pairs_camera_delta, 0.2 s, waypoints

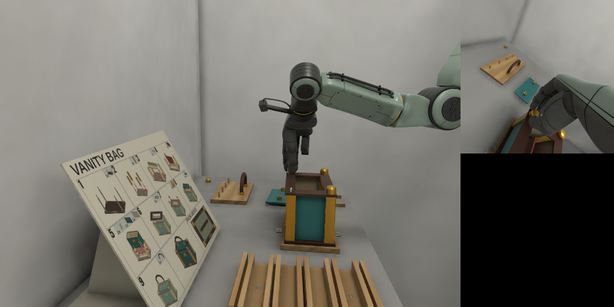R 171 36 989, 0 98 18, 13 -18 97, 13, tips 18 38 149, 31 70 150, 9 70 150, -13 51 68. Base. Camera 373, -1 -98 -18

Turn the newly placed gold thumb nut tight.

position x=+0 y=+0 z=+0 rotation rx=+0.0 ry=+3.8 rz=+0.2 grip=-12 thumb thumb_x=+2 thumb_y=+15 thumb_z=-4 index index_x=-1 index_y=-6 index_z=-2 middle middle_x=-1 middle_y=-9 middle_z=-3 ring ring_x=+0 ring_y=+0 ring_z=+0 | base forward=+0 left=+0 turn_left=+0.0
